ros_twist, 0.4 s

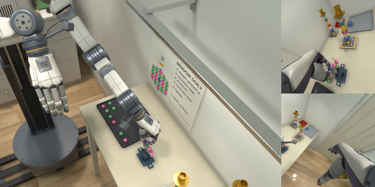R 618 91 494, 0 0 -100, 100 0 0, 96, tips 15 -12 123, 21 106 124, 4 106 125, -13 107 122, -28 104 102. L 701 387 143, 6 -6 -100, -70 -71 0, 5, tips 15 -32 124, 16 -60 126, 6 -45 63, -10 -43 56, -22 -41 51. Camera 1181 33 1095, -57 35 -74, 47 88 6

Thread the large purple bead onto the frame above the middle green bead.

right_twist: {linear: {x: 0.000, y: 0.000, z: 0.000}, angular: {x: 0.00, y: 0.00, z: 0.00}}
right_gripper: {position: 0.096}
right_thumb: {thumb_x: 0.000, thumb_y: 0.000, thumb_z: 0.000}
right_index: {index_x: 0.000, index_y: 0.000, index_z: 0.000}
right_middle: {middle_x: 0.000, middle_y: 0.000, middle_z: 0.000}
right_ring: {ring_x: 0.000, ring_y: 0.000, ring_z: 0.000}
right_little: {little_x: 0.000, little_y: 0.000, little_z: 0.000}
left_twist: {linear: {x: 0.000, y: 0.000, z: 0.009}, angular: {x: 0.00, y: 0.00, z: 0.00}}
left_gripper: {position: 0.004}
left_thumb: {thumb_x: -0.001, thumb_y: 0.033, thumb_z: 0.008}
left_index: {index_x: -0.005, index_y: -0.029, index_z: 0.011}
left_middle: {middle_x: 0.000, middle_y: 0.000, middle_z: 0.000}
left_ring: {ring_x: 0.000, ring_y: 0.000, ring_z: 0.000}
left_little: {little_x: 0.000, little_y: 0.000, little_z: 0.000}
